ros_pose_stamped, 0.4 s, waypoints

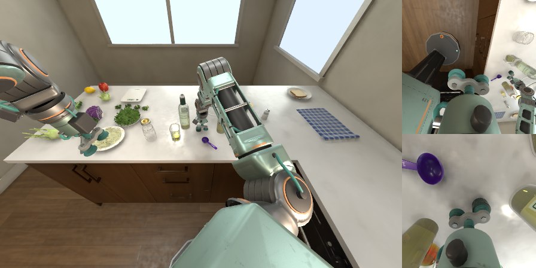R 559 -522 941, -1 0 -100, 85 52 -1, 0. L 462 -27 1290, -4 -15 -99, 55 -83 11, 40. Camera 107 -58 1563, 49 -49 -72, -71 -71 0
right_pose: {position: {x: 0.5587, y: -0.5218, z: 0.9411}, orientation: {x: -0.488, y: -0.873, z: 0.002, w: 0.002}}
right_gripper: {position: 0.0000}
left_pose: {position: {x: 0.4621, y: -0.0271, z: 1.2899}, orientation: {x: 0.956, y: 0.283, z: -0.039, w: 0.068}}
left_gripper: {position: 0.0400}

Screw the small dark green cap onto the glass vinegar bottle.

right_pose: {position: {x: 0.5588, y: -0.5213, z: 0.9332}, orientation: {x: -0.488, y: -0.873, z: 0.002, w: 0.001}}
left_pose: {position: {x: 0.4618, y: -0.0267, z: 1.2900}, orientation: {x: 0.956, y: 0.283, z: -0.039, w: 0.068}}
